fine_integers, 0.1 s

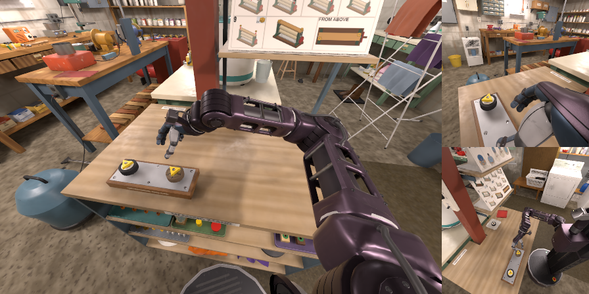R 455 52 977, -17 57 -80, 96 28 0, 48, tips 13 8 105, 20 68 105, 5 70 105, -8 34 56, -18 33 51. Base. Head -15 44. Camera 130 -23 1267, 69 -19 -70, -27 -96 0
45500,5195,97659,-15507,-20612,-5133,4838,1272,811,10466,1965,6784,10550,542,7032,10543,-810,3401,5566,-1815,3307,5054,0,0,0,-2686,7750

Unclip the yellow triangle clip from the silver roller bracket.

45430,5168,96421,-15152,-22296,-3894,3911,1272,1211,10466,1965,6384,10550,542,6533,10543,-788,3379,5610,-1801,3315,5054,-18,4,0,-2669,7744
